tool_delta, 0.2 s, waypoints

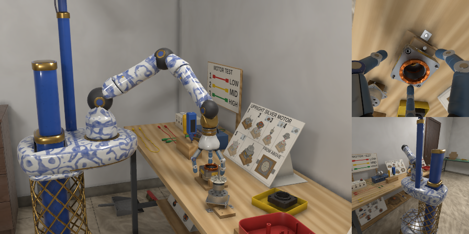R 138 584 1422, 2 100 2, 94 -2 33, 108, tips 0 -59 146, 55 31 147, -56 33 146. Base. Camera 656, 0 25 97, 100 0 0

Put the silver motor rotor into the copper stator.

R498500466500500500481t500510500i490494500m510494500 B500500500
